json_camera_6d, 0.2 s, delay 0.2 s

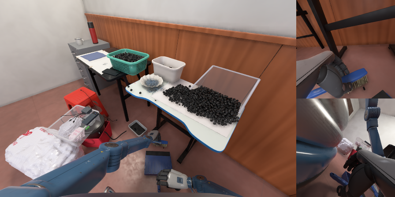R 118 655 865, -51 56 66, -84 -50 -23, 70, tips 21 21 177, 30 112 178, 6 112 178, -18 113 173, -39 116 156. L 113 440 1175, 37 70 61, -16 69 -70, 30, tips 21 -37 177, 30 -88 178, 5 -88 178, -18 -87 173, -40 -85 155. Head 0 40. Camera 1160, 0 -76 -65
{"right": {"position": [0.118, 0.655, 0.865], "rotation": [-0.201, 0.664, -0.720, -0.837, -0.498, -0.226], "gripper": 0.070, "thumb": [0.021, 0.021, 0.177], "index": [0.030, 0.112, 0.178], "middle": [0.006, 0.112, 0.178], "ring": [-0.018, 0.113, 0.173], "little": [-0.039, 0.116, 0.156]}, "left": {"position": [0.113, 0.440, 1.175], "rotation": [0.915, -0.166, -0.368, -0.156, 0.694, -0.703], "gripper": 0.030, "thumb": [0.021, -0.037, 0.177], "index": [0.030, -0.088, 0.178], "middle": [0.005, -0.088, 0.178], "ring": [-0.018, -0.087, 0.173], "little": [-0.040, -0.085, 0.155]}, "head": [0.000, 0.699]}

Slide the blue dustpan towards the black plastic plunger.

{"right": {"position": [0.127, 0.644, 0.859], "rotation": [-0.201, 0.664, -0.720, -0.838, -0.498, -0.225], "gripper": 0.078, "thumb": [0.021, 0.016, 0.177], "index": [0.030, 0.117, 0.178], "middle": [0.006, 0.117, 0.178], "ring": [-0.018, 0.118, 0.173], "little": [-0.039, 0.121, 0.155]}, "left": {"position": [0.112, 0.445, 1.168], "rotation": [0.915, -0.166, -0.367, -0.156, 0.694, -0.703], "gripper": 0.015, "thumb": [0.020, -0.070, 0.166], "index": [0.029, -0.069, 0.171], "middle": [0.006, -0.080, 0.175], "ring": [-0.017, -0.083, 0.171], "little": [-0.039, -0.083, 0.155]}, "head": [-0.001, 0.700]}
